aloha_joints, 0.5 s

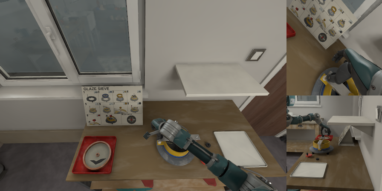R joints 19 37 -45 109 17 -65 37, 488 -98 150, -1 -1 -100, 97 24 -1, 50, tips 17 12 124, 24 77 125, 7 77 125, -10 41 66, -21 39 60. Torso joints 857. Base. Camera 132 -7 821, 71 -3 -71, -4 -100 0
[0.327, 0.645, -0.786, 1.902, 0.302, -1.130, 0.652, 0.52, 0.017, 0.012, 0.124, 0.024, 0.077, 0.125, 0.007, 0.077, 0.125, -0.010, 0.041, 0.066, -0.021, 0.039, 0.060, 0.857, 0.000, 0.000, 0.000]

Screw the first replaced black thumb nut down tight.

[0.331, 0.704, -0.752, 1.870, 0.374, -1.069, 0.606, 0.44, 0.013, 0.020, 0.123, 0.024, 0.078, 0.126, 0.007, 0.077, 0.125, -0.010, 0.041, 0.066, -0.021, 0.039, 0.059, 0.857, 0.000, 0.000, 0.001]
